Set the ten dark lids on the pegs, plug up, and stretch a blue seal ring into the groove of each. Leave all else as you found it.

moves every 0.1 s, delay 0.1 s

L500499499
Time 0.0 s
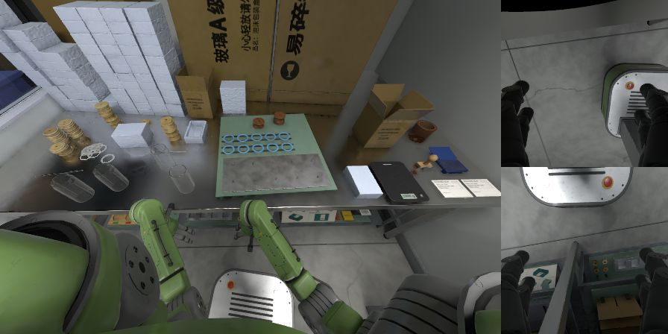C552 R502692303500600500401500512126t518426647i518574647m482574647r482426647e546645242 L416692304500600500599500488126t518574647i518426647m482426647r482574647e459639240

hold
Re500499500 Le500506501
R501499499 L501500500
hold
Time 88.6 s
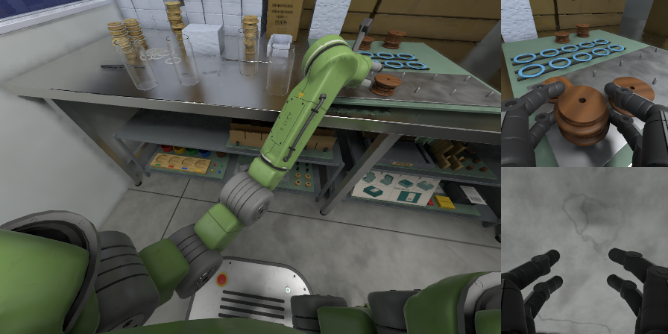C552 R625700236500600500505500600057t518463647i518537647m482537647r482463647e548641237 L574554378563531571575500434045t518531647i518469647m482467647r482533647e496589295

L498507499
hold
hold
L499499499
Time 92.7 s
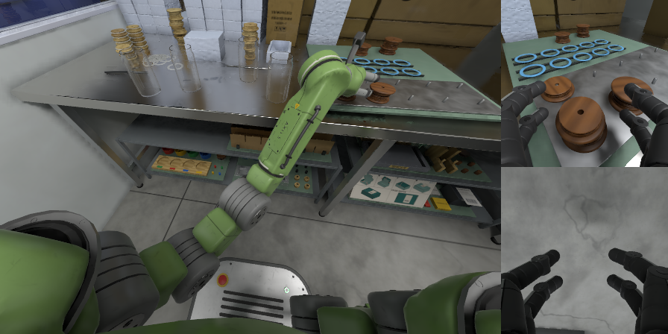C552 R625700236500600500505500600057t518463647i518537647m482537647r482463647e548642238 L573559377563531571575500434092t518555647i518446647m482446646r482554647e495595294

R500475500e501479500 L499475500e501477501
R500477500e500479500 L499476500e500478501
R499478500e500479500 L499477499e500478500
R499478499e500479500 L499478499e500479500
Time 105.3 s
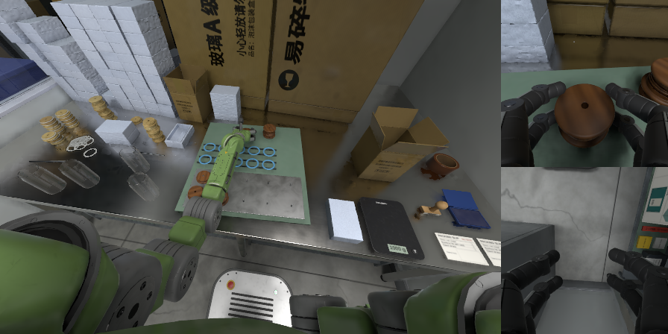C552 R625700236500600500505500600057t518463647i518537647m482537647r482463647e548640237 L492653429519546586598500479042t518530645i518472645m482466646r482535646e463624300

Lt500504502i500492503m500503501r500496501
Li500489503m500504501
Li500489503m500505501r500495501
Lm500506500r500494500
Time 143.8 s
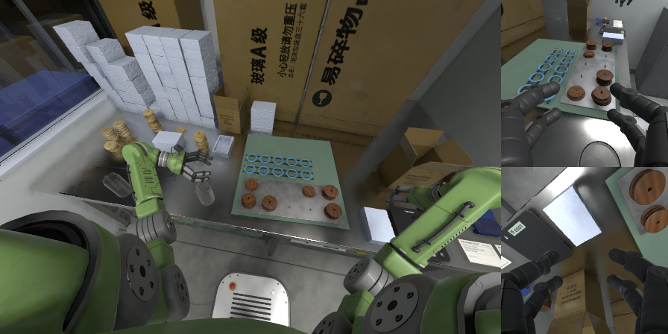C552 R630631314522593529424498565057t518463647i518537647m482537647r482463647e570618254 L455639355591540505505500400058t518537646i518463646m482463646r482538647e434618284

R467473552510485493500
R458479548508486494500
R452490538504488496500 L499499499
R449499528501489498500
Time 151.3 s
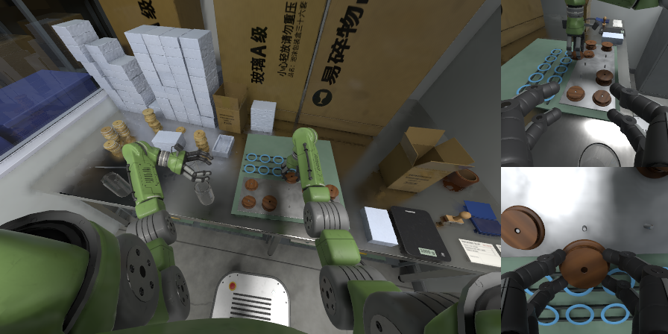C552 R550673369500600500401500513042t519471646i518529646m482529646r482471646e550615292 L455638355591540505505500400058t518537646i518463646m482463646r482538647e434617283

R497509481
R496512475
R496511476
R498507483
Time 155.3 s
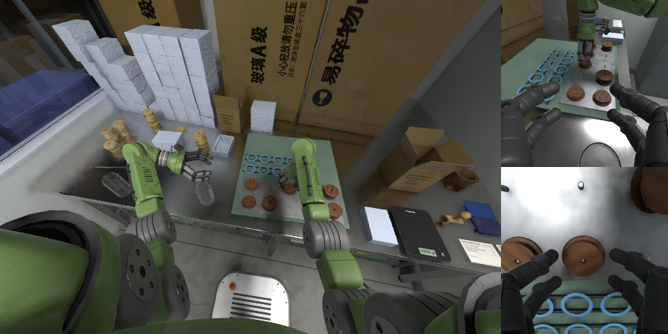C552 R547675358500600501401500512062t519460647i518539646m482539646r482461646e549620280 L455638355591540505505500400058t518537646i518463646m482463646r482538647e434617284

R467493473
R463499469
R462500469r500499500
R462500469
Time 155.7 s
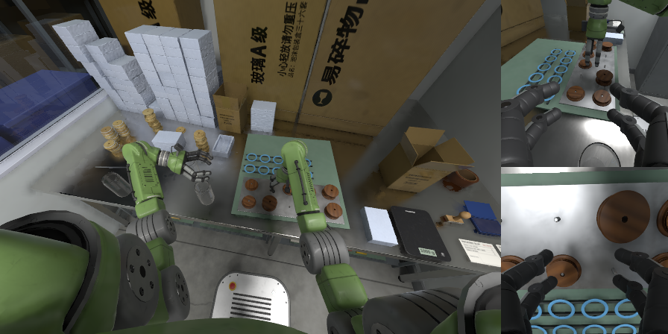C552 R535670348500600501401500512072t519456647i518544646m482544646r482456646e545620272 L455638355591540505505500400058t518537646i518463646m482463646r482538647e434617284

R464500471
R478500481
R492500492
hold
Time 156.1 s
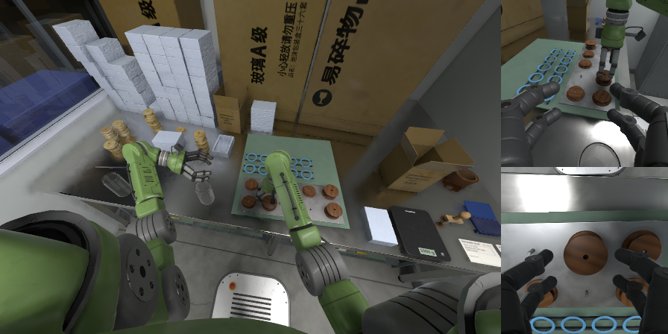C552 R522670338501600501401501512072t519456647i518544646m482544646r482456646e543621264 L455638355591540505505500400058t518537646i518463646m482463646r482538647e434617284

hold
hold
hold
R501512500
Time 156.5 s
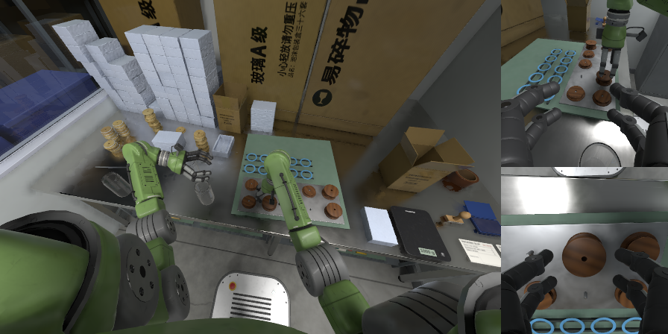C552 R521670337500600500401500512072t519456647i518544646m482544646r482456646e542621264 L455638355591540505505500400058t518537646i518463646m482463646r482538647e434617284

R501523501
R501526501
R501521501
R501513499
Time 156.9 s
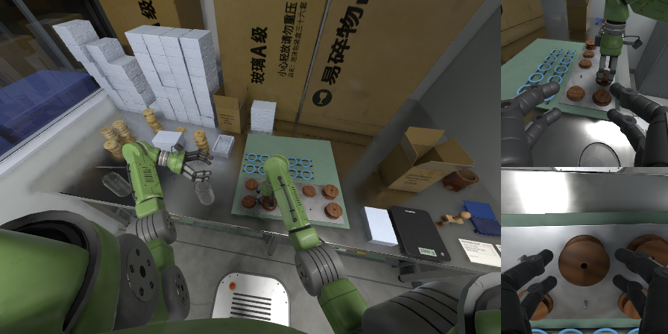C552 R521677338500600500401500512072t519456647i518544646m482544646r482456646e542624264 L455638355591540505505500400058t518537646i518463646m482463646r482538647e434617284

hold
hold
R501499499t499503500i500497500m500497500r500503500
Rt499508500i500491500m500491500r500509500
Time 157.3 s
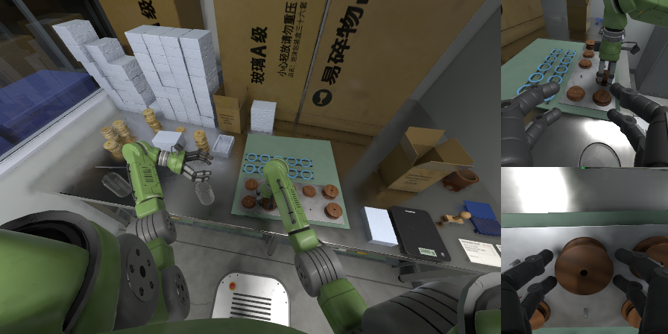C552 R521681338500600500401500512072t519456647i518544646m482544646r482456646e543625264 L455638355591540505505500400058t518537646i518463646m482463646r482538647e434617284

Rt500512500i500488500m500488500r500512500
Rt500512500i500488500m500488500r500512500
Ri500493500
Rt500501500i500498500m500497500r500503500
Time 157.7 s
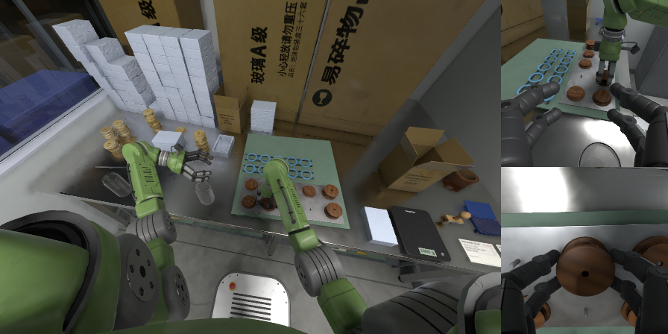C552 R522681338500600500401500512051t518466647i518534646m482534646r482466646e543625264 L455638355591540505505500400058t518537646i518463646m482463646r482538647e434617284

Rt500503499i500494499m500493499r500506499
Rt500505498i500490498m500490498r500509498
Rt500506498i500491498
Rt500510498i500488497m500486497r500513497
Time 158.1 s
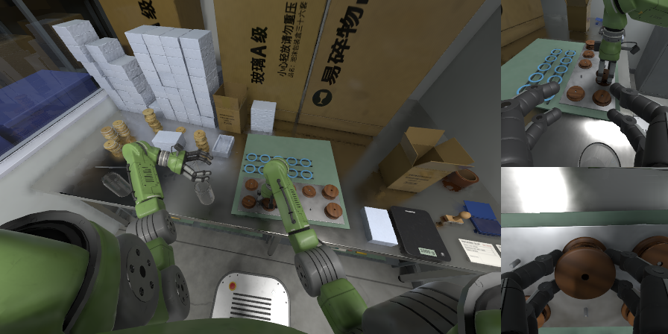C552 R522681338500600500401500512045t518469646i518530646m482531646r482470646e543625264 L455638355591540505505500400058t518537646i518463646m482463646r482538647e434617284

hold
hold
R501484500500500503500i500488498 L511498500500502497500
R501470502501500508500 L521497501500503495500e506498502
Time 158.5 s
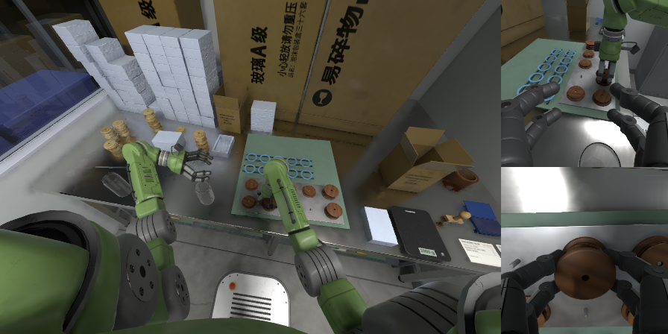C552 R522681338500600500401500512043t519471646i518529646m482530646r482471646e543625264 L455638355591540505505500400058t518537646i518463646m482463646r482538647e434617284

R501466506502500516500e508499503 L527497501500503494500e504496502
R501471508503500522500 L527497500499502494500
R502475510503500525500 L527498500499502493500
R502474511503500526500 L526496502500502493500
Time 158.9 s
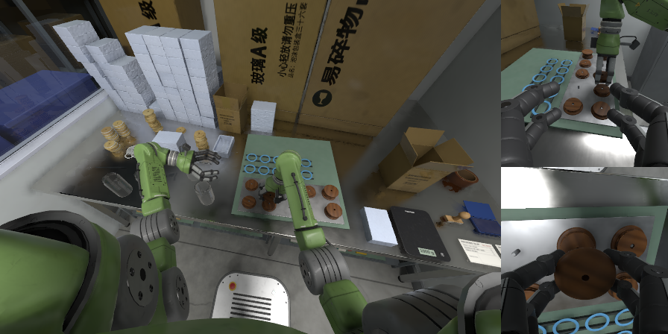C552 R521669340480598503403480512042t519471646i518529646m482530646r482471646e546624264 L465637356594533501501499400058t518537646i518463646m482463646r482538647e437617285

R501477510503500526500 L525498502500502493500
R501477510503500526500 L525497501500503494500
R501477510504500526500 L525497501500503494500
R501477510504500526500 L526497501500502493500
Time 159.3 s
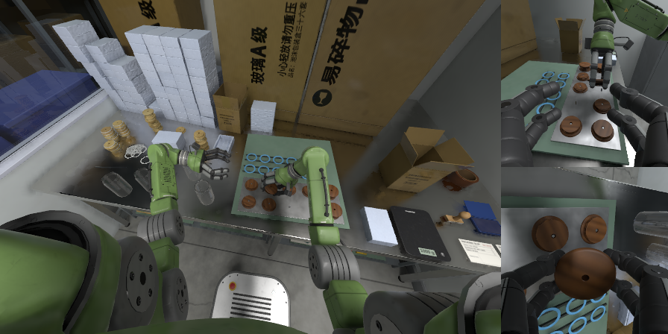C552 R520659345446584507417446510042t519471646i518529646m482530646r482471646e551623265 L475636357597524497497499400058t518537646i518463646m482463646r482538647e439619286

R500478510503500527500 L526497501500502493500
R500478510503500527500 L526497501500503494500
R500478510504500526500 L525497501500503494500
R499478510504500526500 L525497501500502493500
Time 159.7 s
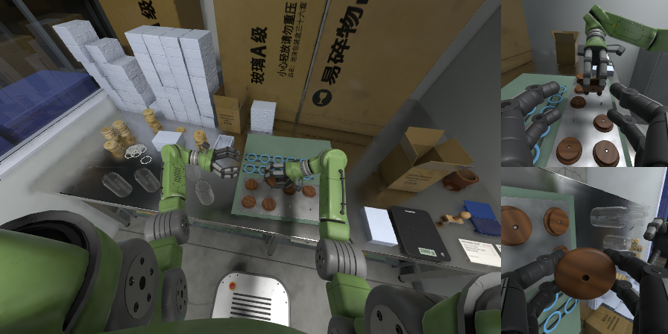C552 R519649350419557510443418507042t519471646i518529646m482530646r482471646e556622268 L486635358599515493493499400058t518537646i518463646m482463646r482538647e442620287

R499478510503500526500 L525497501500502493500
R499478510503500526500 L525497501500502493500
R499479510504500526500 L525497501500502494500
R498480509504501524500 L524498501500502494500
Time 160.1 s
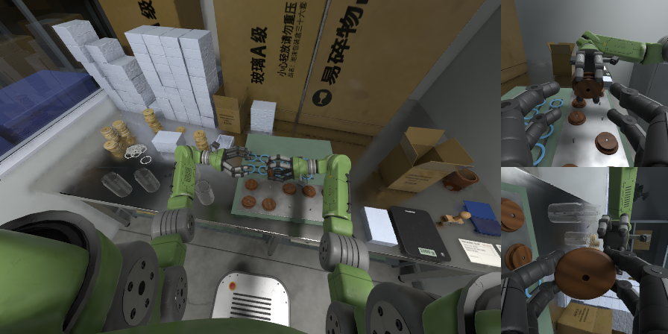C552 R518639355403523512477403503042t519471646i518529646m482530646r482471646e559623272 L497633359599505490490500401058t518537646i518463646m482463646r482538647e446621289

R499487505502501516500 L515499500
L505499499
L500499498500500500500
R499499498
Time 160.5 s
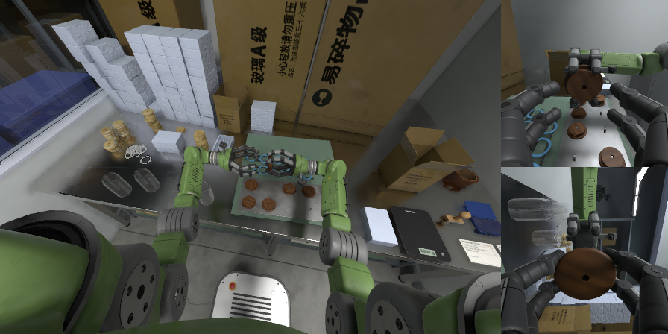C552 R518633357401500513500400500042t519471646i518529646m482530646r482471646e560624275 L503633359599500488488500401058t518537646i518463646m482463646r482538647e448622290

hold
hold
L514499498500499500500
L527498496
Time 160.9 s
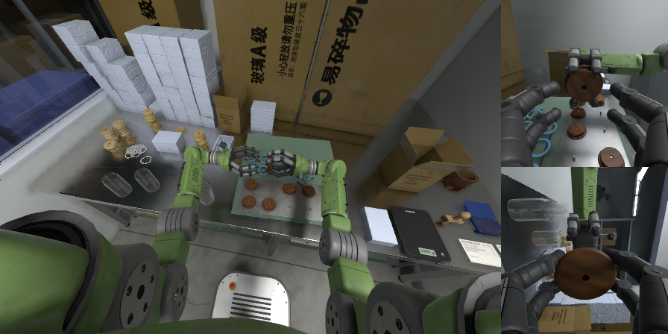C552 R518633357401500513500400500042t519471646i518529646m482530646r482471646e560624275 L503633359599500488488500401058t518537646i518463646m482463646r482538647e448622291

L531498494500499499500
L525498495
R500499499 L514500497
L504499499
